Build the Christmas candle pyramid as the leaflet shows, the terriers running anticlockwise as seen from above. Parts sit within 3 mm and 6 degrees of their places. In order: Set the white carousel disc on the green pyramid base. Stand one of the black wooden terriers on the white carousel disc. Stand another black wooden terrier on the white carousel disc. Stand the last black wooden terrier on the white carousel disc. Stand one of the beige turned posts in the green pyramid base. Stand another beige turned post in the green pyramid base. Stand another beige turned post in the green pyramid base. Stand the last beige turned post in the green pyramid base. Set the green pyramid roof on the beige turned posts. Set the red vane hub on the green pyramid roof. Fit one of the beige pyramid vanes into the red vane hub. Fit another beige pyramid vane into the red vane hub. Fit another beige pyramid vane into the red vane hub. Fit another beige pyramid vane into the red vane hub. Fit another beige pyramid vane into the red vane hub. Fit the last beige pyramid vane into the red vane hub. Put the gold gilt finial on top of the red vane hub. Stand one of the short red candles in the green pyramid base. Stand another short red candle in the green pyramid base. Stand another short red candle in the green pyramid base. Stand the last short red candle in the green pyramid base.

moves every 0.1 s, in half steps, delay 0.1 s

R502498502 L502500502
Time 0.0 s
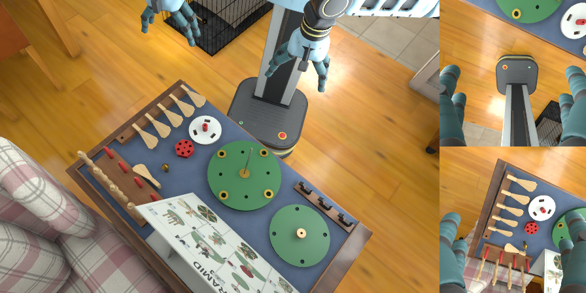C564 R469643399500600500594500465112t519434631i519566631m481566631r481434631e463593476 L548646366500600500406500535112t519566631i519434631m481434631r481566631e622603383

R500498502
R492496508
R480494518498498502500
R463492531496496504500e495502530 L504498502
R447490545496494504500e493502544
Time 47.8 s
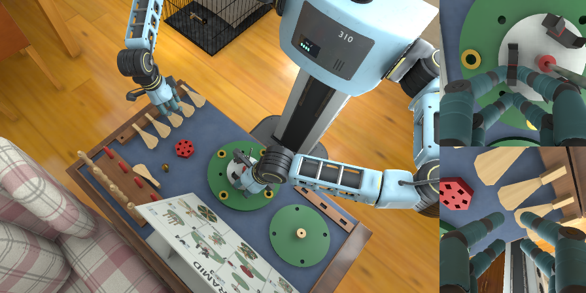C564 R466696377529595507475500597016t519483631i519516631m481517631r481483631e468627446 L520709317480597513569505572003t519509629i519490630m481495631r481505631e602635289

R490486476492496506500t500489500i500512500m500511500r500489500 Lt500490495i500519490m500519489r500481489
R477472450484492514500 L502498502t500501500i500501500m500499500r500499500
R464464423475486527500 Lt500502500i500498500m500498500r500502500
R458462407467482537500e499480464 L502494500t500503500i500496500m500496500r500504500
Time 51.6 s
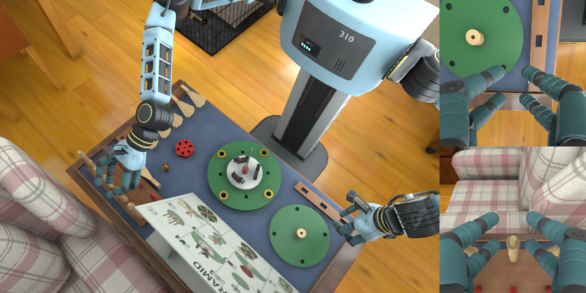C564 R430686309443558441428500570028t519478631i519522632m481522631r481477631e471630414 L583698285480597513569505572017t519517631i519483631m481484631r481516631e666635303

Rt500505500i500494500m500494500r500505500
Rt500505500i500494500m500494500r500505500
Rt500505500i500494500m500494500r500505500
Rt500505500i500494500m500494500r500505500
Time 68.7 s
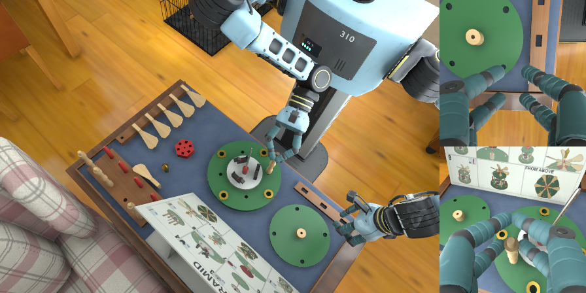C564 R538682328461558428413501549000t519492630i519506630m481514631r481483631e498609385 L583698285480597513569505572017t519517631i519483631m481484631r481516631e666635303

R500516502
R500514502
R500510504
hold
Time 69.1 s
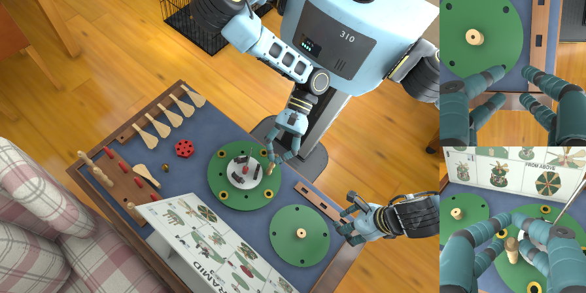C564 R538685327461558428413501549000t519492630i519506630m481514631r481483631e499610384 L583698285480597513569505572017t519517631i519483631m481484631r481516631e666635303

hold
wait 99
Rt500501500i500498499m500496499
R500498502t500495500i500505500m500501499r500500499
Rt500486501i500516501m500509500r500493500
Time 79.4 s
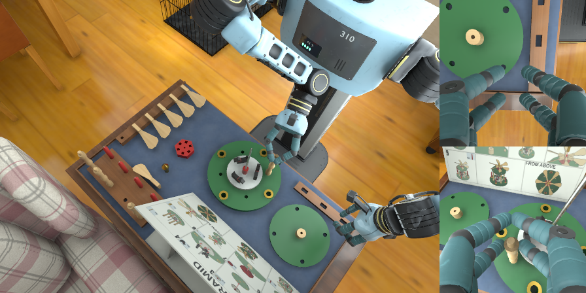C564 R538686328461558428413501549000t519492630i519506630m481514631r481483631e499611384 L583698285480597513569505572017t519517631i519483631m481484631r481516631e665635303

R500494504t500482501i500521501m500513500r500490500
R504480510t500486500r500490500
R506462520r500494500
R505450544510500504500t500497500
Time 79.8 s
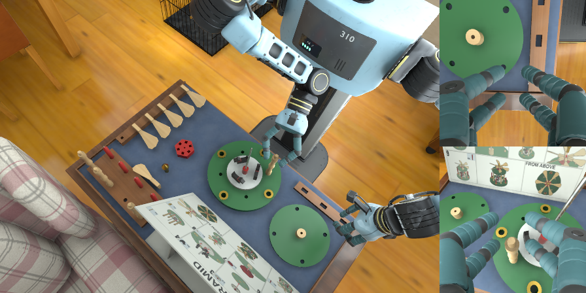C564 R538685328461558428413501549032t519475631i519524631m481525631r481475631e499610384 L583698285480597513569505572017t519517631i519483631m481484631r481516631e665635303

R499448568520500506500
R484456590532498507500
R464468599540496507500
R436486583544494503500
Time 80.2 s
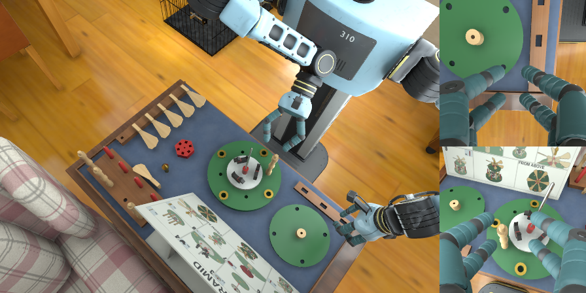C564 R538676338460564434412494548039t519472631i519527631m481527631r481472631e495604390 L583698285479597513569505572017t519517631i519483631m481484631r481516631e666635303

R413500556546490499500
R405514530544488493500
R404518514542484487500
R410518504538482483500
